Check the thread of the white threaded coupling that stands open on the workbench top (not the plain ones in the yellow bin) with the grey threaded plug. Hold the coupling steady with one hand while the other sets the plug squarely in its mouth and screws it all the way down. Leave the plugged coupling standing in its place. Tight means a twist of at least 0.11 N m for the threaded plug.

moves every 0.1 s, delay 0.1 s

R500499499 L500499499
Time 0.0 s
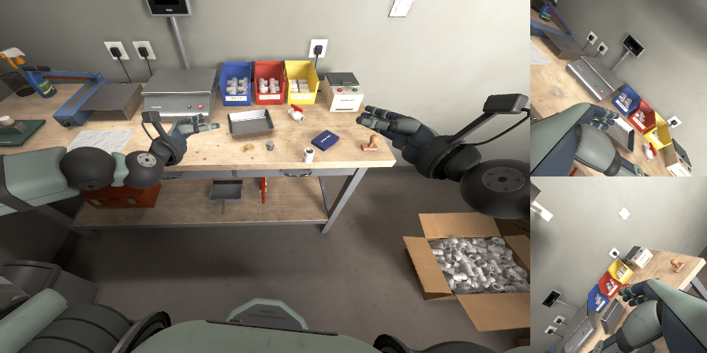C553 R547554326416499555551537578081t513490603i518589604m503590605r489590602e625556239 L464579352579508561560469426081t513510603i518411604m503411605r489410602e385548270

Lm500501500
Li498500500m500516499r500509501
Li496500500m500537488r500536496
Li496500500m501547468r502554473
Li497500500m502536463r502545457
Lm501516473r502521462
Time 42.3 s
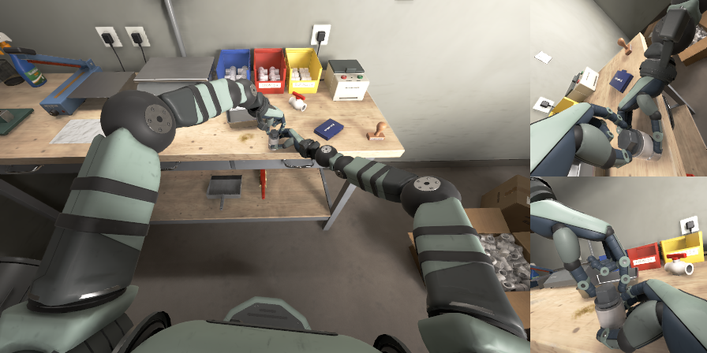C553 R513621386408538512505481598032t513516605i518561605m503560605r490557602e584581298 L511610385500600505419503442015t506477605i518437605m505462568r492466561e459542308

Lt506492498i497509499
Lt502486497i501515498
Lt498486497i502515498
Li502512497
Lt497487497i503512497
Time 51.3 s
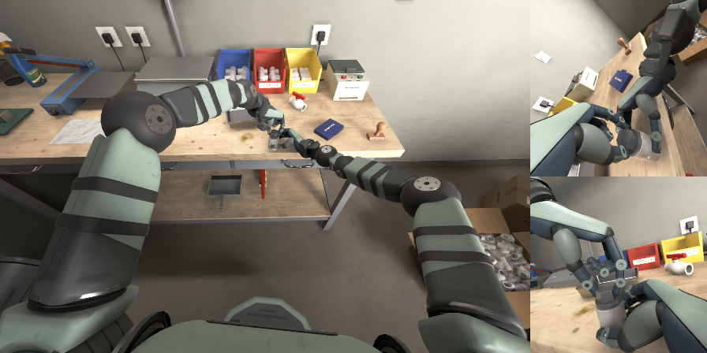C553 R513621386408538512506481598032t513516605i518561606m504560605r490557603e584581298 L511611385500600505419503442003t502470604i523446605m505462568r492466561e459542308

Lt495501500i505498500
Lt495503500i504497501
Lt500504500i501495500
Rr500496499 Lt507507500i493492500
L499500498t514508500i486492500
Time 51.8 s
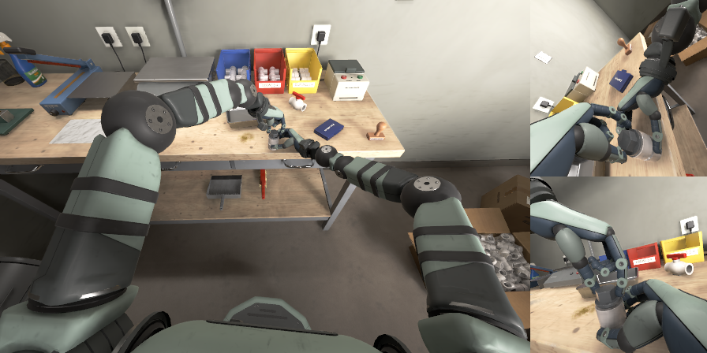C553 R513621386408538512505481598032t513516605i518561606m504560605r490557603e584581298 L512611385500600505419503442007t497472604i527442605m505462568r492466561e459542308

Lt515506500i485495500
Lt511501499i491501500
Lt506492498i497509499
Lt502486497i501515498
Lt498486497i502515497
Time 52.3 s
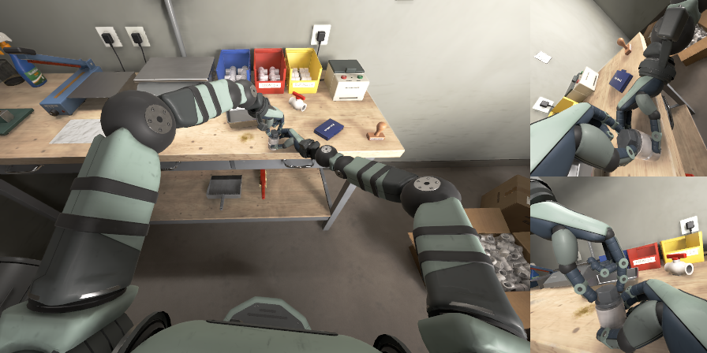C553 R513621386408538512505481598032t513516605i518561606m504560605r490557602e584581298 L511611385500600505419503442011t514475604i512440605m505462568r492466561e459542308

hold
Lt497487497i503513497
Lt497487496i503513496
Lt497486496i504513496
Lt498485496i504514496
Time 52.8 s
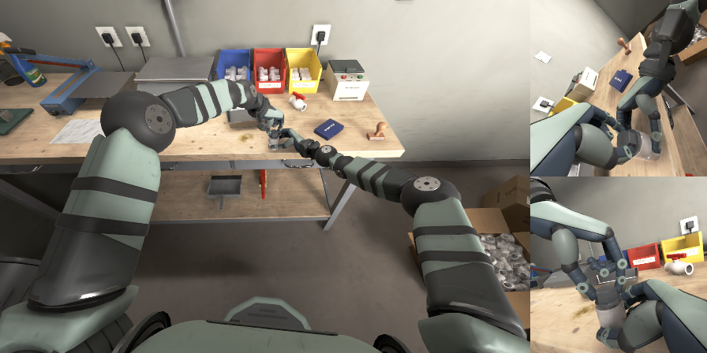C553 R513621386408538512506481598032t513516605i518561606m504560605r490557602e584581298 L511611385500600505419503442009t509474604i515442605m505462568r492466561e459542308

Lt499484497i504514497
Lt500483497
Li500514497
Lt496497500i504502500
Lt496500500i505499500
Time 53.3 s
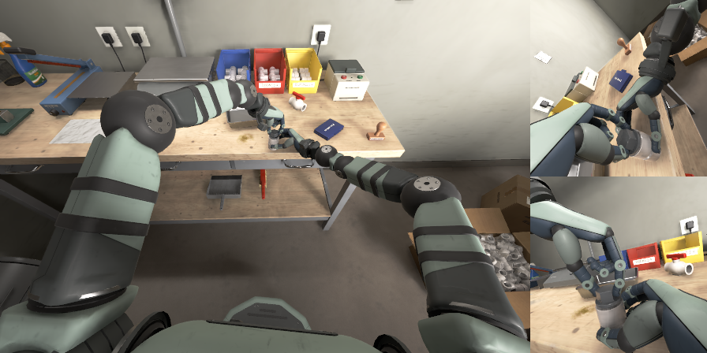C553 R513621386408538512506481598032t513516605i517561606m504560605r490557602e584581298 L511611385500600505419503442003t501469604i523446605m505462568r492466561e459542308

Lt495502500i505497500
Lt497503500i502496500
Lt504506500i496493500
Lt512507500i489492500
Lt516507500i485494500
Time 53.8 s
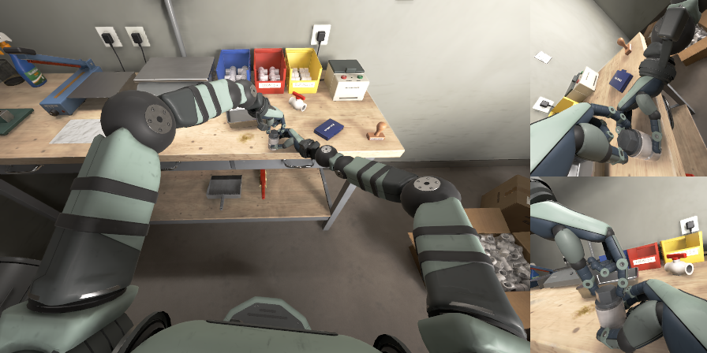C553 R513621386408538512505481598032t513516605i518561606m504560605r490557602e583581298 L511611385500600505419503442010t499474605i526440605m505462568r492466561e459542308

Lt513503499i488498499
L500500499t507495498i494506499
Lt503488497i500513498
Lt501485497i502516498
Lt498487497
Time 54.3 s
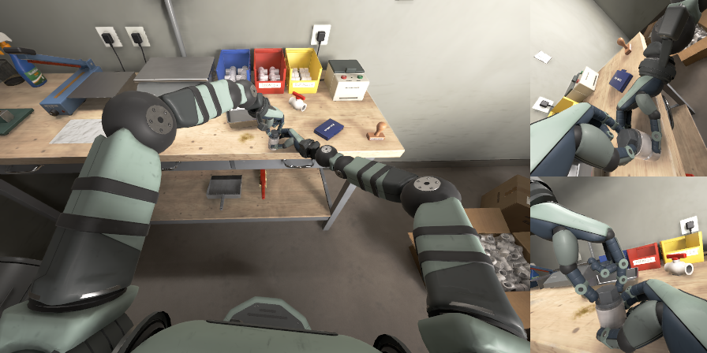C553 R513621386408538512505481598032t513516605i518561606m504560605r490557602e584581298 L512611385500600505419503442011t514475604i513441605m505462568r492466561e459543308

Lt497487497i502512497
Lt496487496i503513496
Lt497486496i504513496
Lt497484496i504513496
Lt499483497i504513497
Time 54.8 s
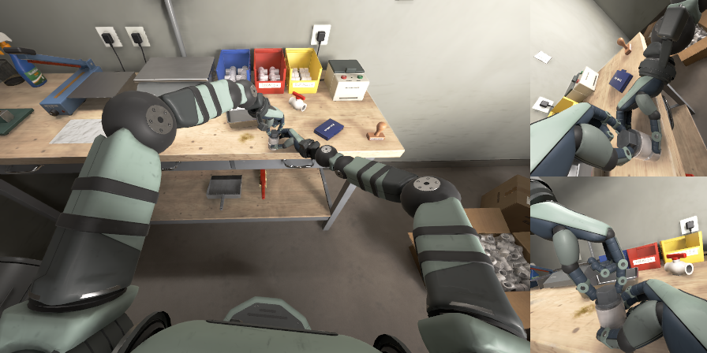C553 R513621386408538512506481598032t513516605i517561606m504560605r490557602e584581298 L512611385500600505419503442009t508474604i516443605m505462568r492466561e459542308

Lt500483497i503513497
Lt501483498i501514497
Lt503484497
Lt497498500i504500500
Lt496502500i506497500
